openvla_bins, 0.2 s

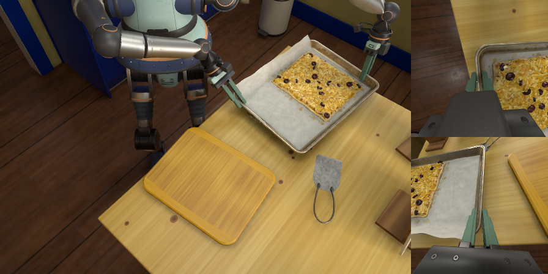R 121 -119 1131, 59 70 39, -73 68 -12, 11. L 587 -227 1210, -3 77 64, -73 42 -53, 13. Camera 943, 0 -55 -83

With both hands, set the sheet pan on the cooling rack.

131 132 141 128 128 129 0 132 132 141 128 128 128 0
